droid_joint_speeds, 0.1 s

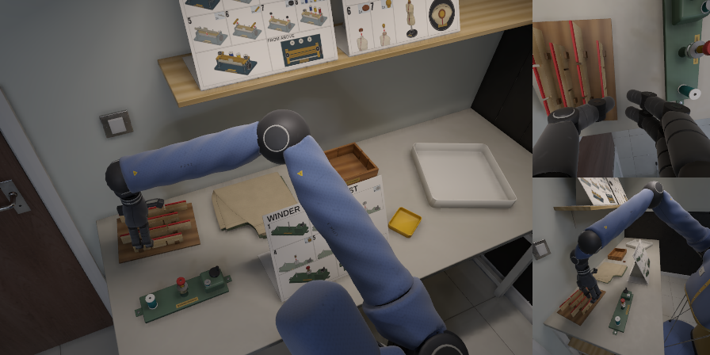R joints 128 -11 -126 79 -52 45 16, 770 259 133, -1 0 -100, -97 23 1, 18, tips 0 -22 177, 15 18 178, -15 18 178. Torso joints 502. Base. Camera -87 212 1184, 64 -28 -71, -40 -92 0

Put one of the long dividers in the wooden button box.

[-0.29, -0.05, -0.08, -0.51, -0.36, 0.04, -0.98, 0.91, 0.000, 0.047, -0.023, 0.000, -0.032, -0.013, 0.000, -0.032, -0.013, 0.007, 0.000, 0.000, 0.00]
